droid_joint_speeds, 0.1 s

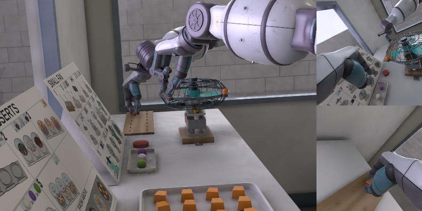R joints 129 49 -101 85 56 -85 96, 898 -410 35, 0 0 -100, 55 -83 0, 10, tips 21 36 153, 23 80 155, 9 54 93. L joints 133 64 -89 116 89 -38 8, 744 144 206, 24 -26 -94, -62 70 -35, 0, tips 21 -44 153, 24 -72 155, 8 -54 93. Torso joints 279. Base. Camera 707 1263 386, 5 -98 -20, -100 -4 -5

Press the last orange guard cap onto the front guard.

[0.00, 0.00, 0.00, 0.00, 0.00, 0.00, 0.00, 0.92, 0.000, 0.000, 0.000, 0.000, 0.000, 0.000, 0.000, 0.000, 0.000, 0.00, 0.00, 0.00, 0.00, 0.00, 0.00, 0.00, 1.00, 0.000, 0.000, 0.000, 0.000, 0.000, 0.000, 0.000, 0.000, 0.000, 0.000, 0.000, 0.000, 0.00]
